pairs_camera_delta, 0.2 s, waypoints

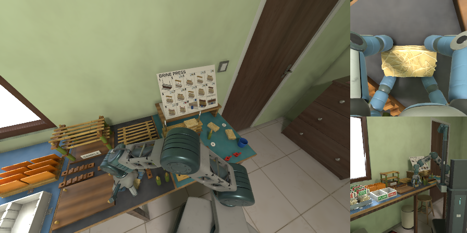R -230 353 621, 0 71 71, -59 -57 57, 70, tips 0 -45 157, 45 0 157, 0 44 157, -44 0 157. Base. Head 25 45. Camera 706, 0 -71 -71

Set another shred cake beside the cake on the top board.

position x=+0 y=+0 z=+0 rotation rx=+0.1 ry=-0.5 rz=-0.4 grip=-26 thumb thumb_x=+0 thumb_y=+11 thumb_z=-2 index index_x=-17 index_y=+0 index_z=-4 middle middle_x=+0 middle_y=-17 middle_z=-4 ring ring_x=+17 ring_y=+0 ring_z=-4 | base forward=+0 left=+0 turn_left=+0.0
